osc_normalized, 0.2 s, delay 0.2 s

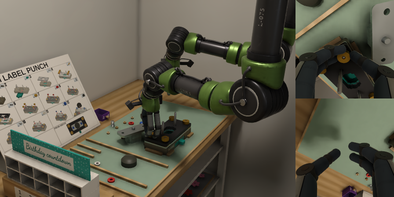R 525 -230 112, 0 0 -100, -65 76 0, 15, tips 0 -17 145, 12 15 146, -12 16 146. L 447 70 67, 0 0 -100, 80 -60 0, 13, tips 0 17 143, 12 -6 142, -12 -20 145. Base. Camera -110 1019 630, 48 -80 -37, -85 -52 2

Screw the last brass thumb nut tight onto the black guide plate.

[0.000, 0.000, 0.000, 0.000, 0.000, 0.000, 0.75, 0.000, 0.000, 0.000, 0.000, 0.000, 0.000, 0.000, 0.000, 0.000, -0.005, -0.008, -0.001, -0.004, 0.007, 0.004, 0.90, 0.000, -0.025, -0.009, 0.000, -0.024, 0.020, 0.000, 0.041, -0.012, 0.000, 0.000, 0.000]
